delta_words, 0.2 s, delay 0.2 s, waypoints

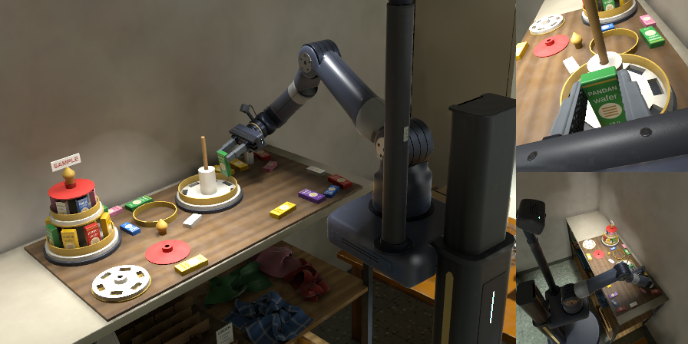R -149 759 1781, -72 31 -62, -67 -7 74, 35. Base. Camera 890, -3 42 91, 100 6 0

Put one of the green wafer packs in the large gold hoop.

R left 2 down 4 tipaway 0 close 5 B500500500
